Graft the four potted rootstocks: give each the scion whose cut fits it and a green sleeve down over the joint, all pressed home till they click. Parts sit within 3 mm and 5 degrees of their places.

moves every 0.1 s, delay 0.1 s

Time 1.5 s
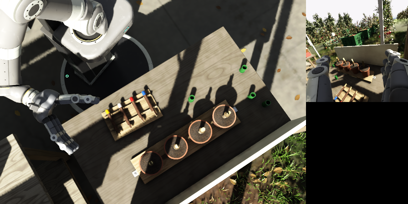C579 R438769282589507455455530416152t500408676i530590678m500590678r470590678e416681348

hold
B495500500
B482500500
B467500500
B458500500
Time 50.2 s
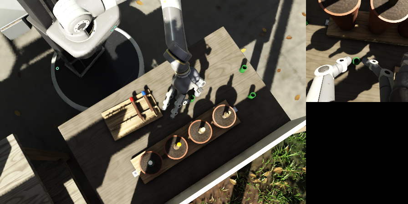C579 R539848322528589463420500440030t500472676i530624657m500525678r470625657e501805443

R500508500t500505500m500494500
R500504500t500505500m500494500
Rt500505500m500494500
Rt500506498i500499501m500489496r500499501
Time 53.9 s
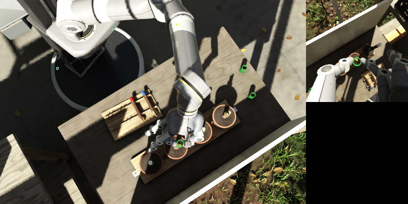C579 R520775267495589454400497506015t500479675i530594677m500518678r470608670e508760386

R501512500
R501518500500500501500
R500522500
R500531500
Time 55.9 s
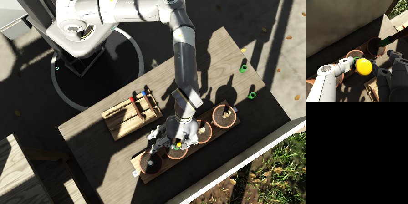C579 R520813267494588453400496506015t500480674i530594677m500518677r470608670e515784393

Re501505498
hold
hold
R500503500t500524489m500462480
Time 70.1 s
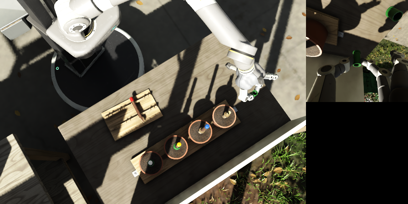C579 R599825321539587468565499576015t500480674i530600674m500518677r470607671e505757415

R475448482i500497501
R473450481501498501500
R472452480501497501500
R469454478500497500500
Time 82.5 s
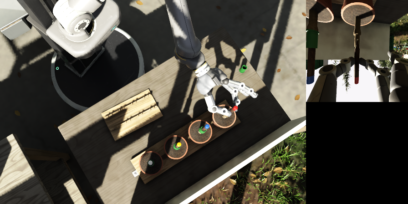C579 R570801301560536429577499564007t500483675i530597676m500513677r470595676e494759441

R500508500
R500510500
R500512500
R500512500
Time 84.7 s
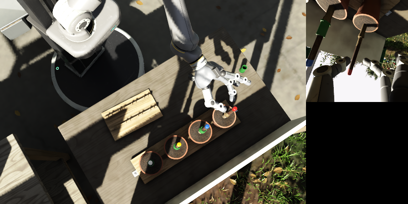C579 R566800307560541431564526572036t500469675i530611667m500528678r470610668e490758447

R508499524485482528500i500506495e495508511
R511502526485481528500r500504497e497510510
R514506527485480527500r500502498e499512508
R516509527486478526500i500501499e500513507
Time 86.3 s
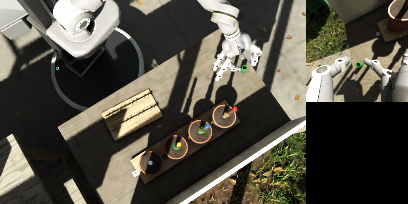C579 R593827352545578458411537474040t500467675i530625657m500530678r470624657e494778452

R507520508492473515500
R505515504494476513500
R503510502495480510500e507503491
R501507501497485507500e505504494
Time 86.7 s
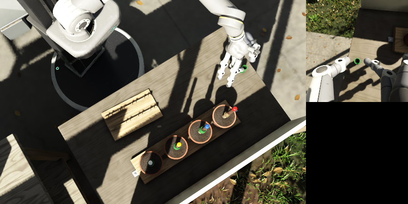C579 R598838357540585466428507431040t500467675i530625657m500530678r470624657e497780448

R500504500498492504500e502501497
Re501498498
hold
hold
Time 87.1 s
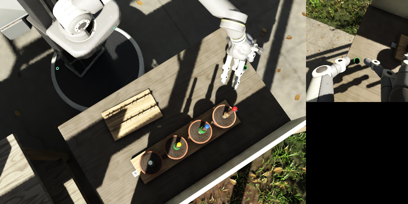C579 R598840357539587469438499421040t500467675i530625657m500530678r470624657e499781446

R499511499t500503500m500497500
R499522499t500504500m500496500
R500523499
R499518499t500504500m500496500
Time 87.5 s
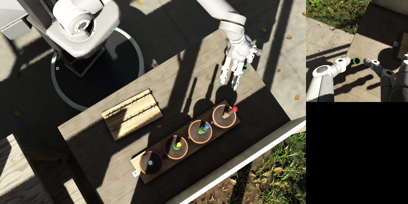C579 R598845357539587469438500421036t500469675i530625657m500528678r470624657e499783446

R499513500t500504500m500496500
R500508500t500504500m500496500
R500504500t500504500m500496500
Rt500504500m500496500
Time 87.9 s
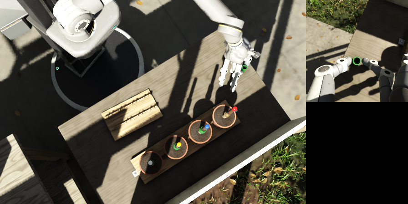C579 R598851357539587469438500421028t500473675i530625657m500524678r470624657e499786446

Rt500504500m500496500
Rt500504500m500496500
Rt500504499i500499501m500493498r500500501
Rt500516493i500495504m500474488r500497503
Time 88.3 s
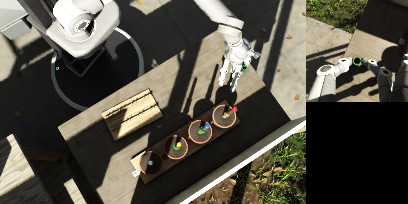C579 R598851357539587469438500421021t500477676i530625657m500521678r470624657e499786446

Rt500528487i500493506m500458476r500493506
Rt500532484i500493506m500454472r500493506
R500497500501501500500t500532484i500492506r500492506
R499484499501504500500i500492506r500492506e501494498
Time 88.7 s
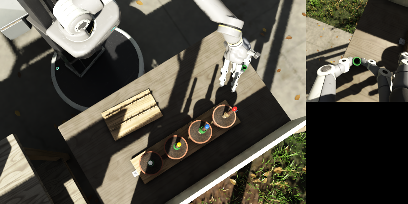C579 R598851357539587469438500421016t500479675i530619662m500518676r470619662e499786446

R499468496501508501500i500492506r500492506e501488496
R497455492501510502500i500492505r500492505
R495448487502510502500i500492505r500492505
R492446483501510501500i500493504r500492505
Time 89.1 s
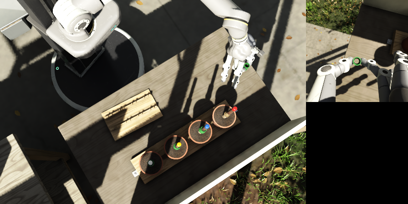C579 R597836354534588466429500430015t500479675i530608670m500518676r470608669e500780444

R491445481501510501500i500493504r500492505
R491447480501510501500r500493504e503475480
R490448476501510501500e503477478
R489450475500509501500i500497501
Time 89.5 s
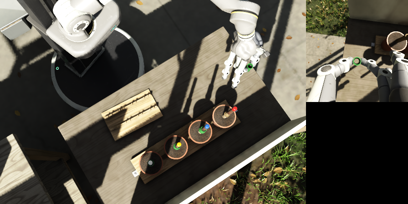C579 R593815347528589463420500440015t500479675i530601674m500518676r470600674e500767437

R488451473500509501500
R487453471500510501500i500497501r500498501
R485454468500511501500i500496501
R484457466500511501500
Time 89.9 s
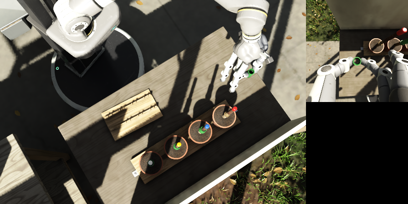C579 R587790333520589459411499455015t500479675i530597675m500518676r470598675e501756426

R483461463500512501500
R482467459499514500500
R481474456498515500500
R482486461498515500500
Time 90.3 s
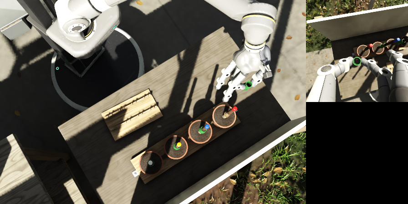C579 R578774316510589455403498474015t500479675i530594676m500518676r470597676e502748409

R485496467498514500500
R490504477498512500500
R493508484498510500500
R495509489498509500500
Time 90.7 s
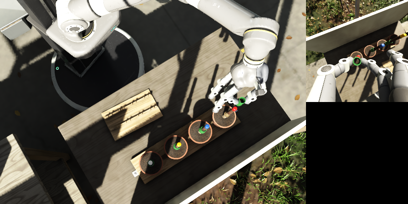C579 R573772304501588452400497492015t500479675i530594676m500518676r470597676e503748398

R497508491498508500500
R498505495
hold
hold
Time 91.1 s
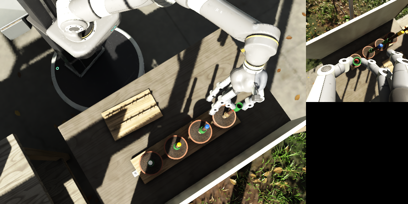C579 R571775300496587450400497503015t500479675i530594676m500518676r470597676e505751395

hold
R501506501499500500500
R501511501498500500500
R501517501
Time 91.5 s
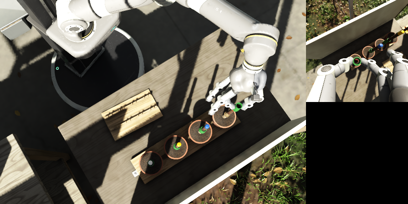C579 R571777300496586450400497503015t500479675i530594676m500518676r470597676e505752396

R500522500e506515511
R500531500
R500539500
R500542500
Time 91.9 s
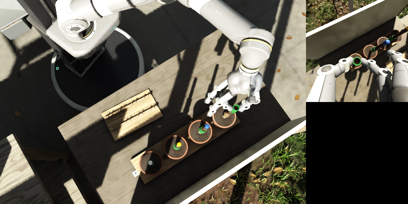C579 R571789300496586449400497503015t500479675i530594676m500518676r470597676e507758402

R500541500
R500538501
R500532501
R500524500
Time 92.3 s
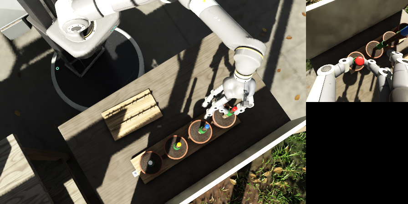C579 R571806300496586449400497503015t500479675i530594676m500518676r470597676e510767408

R500518500
R499514500
R500511500
R500515500
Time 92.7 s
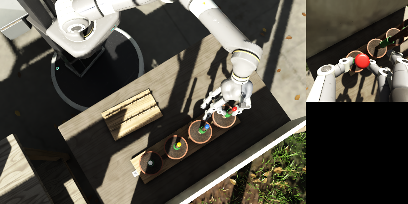C579 R571812300496586448400498503015t500480675i530594676m500518676r470597676e511771410

R500517500
R500517500
R501516500
R501511500
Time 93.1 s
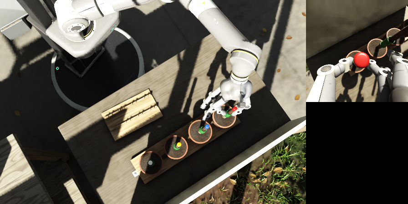C579 R571813300497585448400498503015t500480674i530594676m500518676r470597676e511772411

R501506500e501505499
R500506500e501505500
R500506500
hold
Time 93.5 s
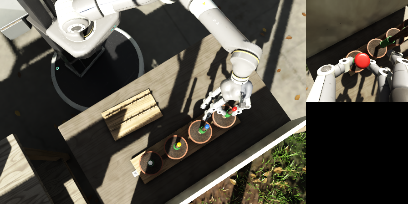C579 R571813300496585448400498503015t500480674i530594676m500518676r470597676e511773410

hold
R501503500t500516493m500475489
R501500500t500499500m500499500
R500499501t500498500m500501500
R500497503t500498500m500502500
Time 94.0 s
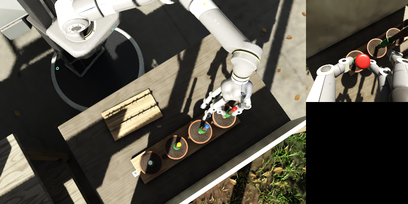C579 R571813300496586449400497503018t500478675i530594676m500520677r470597676e511772410

R501489507t500497500m500502500
R501479513t500492500i500509496m500507500r500508496
R498470521t500483501i500519490m500518501r500516491
R496465528t500483501m500517501r500520487
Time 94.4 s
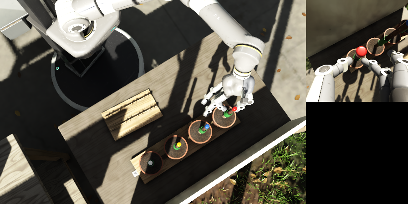C579 R571806304496586449400497503028t500473675i530599674m500525677r470601674e510770411

R493466533i500516490r500516488
R491470535i500513490m500506500r500510492
R491475533i500511491r500508493
R492478529t500498500r500508493
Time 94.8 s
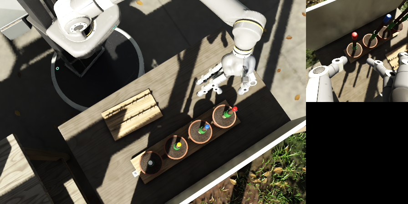C579 R569794317497586449400498503057t500459676i530617663m500539678r470616665e505762421

R493482522i500504497r500505496
R495485516r500505496
R498492509r500505496
Rr500503497
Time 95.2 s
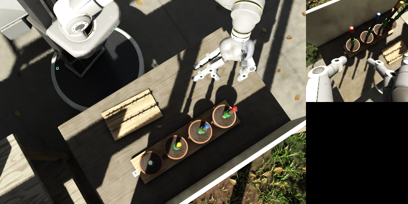C579 R566785328496586449400498503060t500458676i530625657m500540678r470622660e500757428

hold
R500500500
hold
hold
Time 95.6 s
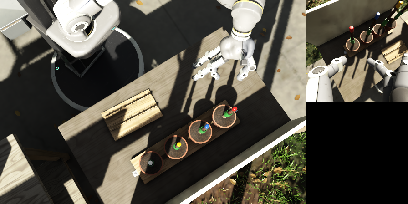C579 R566784329496586449400497503060t500458676i530625657m500540678r470625657e500757428

hold
hold
hold
hold
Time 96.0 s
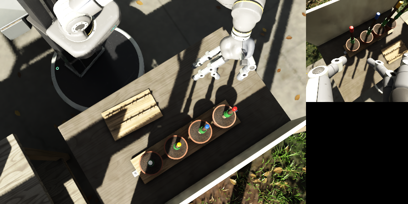C579 R566784329496586449400497503060t500458676i530625657m500540678r470625657e500756428

hold
hold
hold
hold
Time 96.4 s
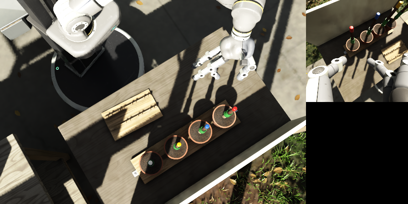C579 R566784329496586449400497503060t500458676i530625657m500540678r470625657e500756428

done
